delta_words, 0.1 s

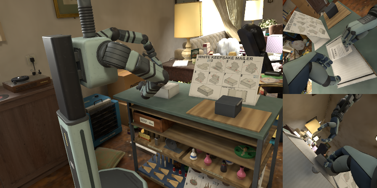R 88 470 1444, 47 66 59, 41 -75 52, 0, tips 13 36 104, 17 44 105, 4 44 104, -11 41 101. L 72 411 1553, -26 97 2, -91 -25 32, 41, tips 13 -13 104, 18 -66 105, 4 -66 105, -10 -67 102. Base. Camera 1283, -3 35 94, 100 9 0

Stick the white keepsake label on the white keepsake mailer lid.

R right 1 tipaway 0t500512495i500491496m500495498r500498500 L right 18 down 19 near 27 open 1t500500500i500500500m500500500r500500500 B500500500
